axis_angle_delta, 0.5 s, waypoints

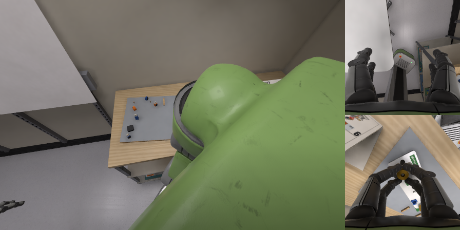R 76 -606 118, 0 0 -100, 13 99 0, 0, tips 18 -8 147, 18 8 148, -18 12 147, -18 -9 148. L 515 322 202, 0 0 -100, 52 -85 0, 126, tips 18 74 147, 18 -74 147, -18 -74 147, -18 74 147. Base. Head -56 55. Camera 72 -61 773, 32 -47 -82, -83 -56 0

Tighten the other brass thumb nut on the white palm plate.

right position: 0.0 -0.1 0.0; rotation: 0.00 0.00 -1.00 50.8; thumb: 0.0 1.8 -0.8; index: 0.0 -2.6 -1.4; middle: 0.0 -2.7 -1.4; ring: 0.0 2.6 -1.4
left position: 0.0 0.0 0.0
base: 0.0 0.0 0.0
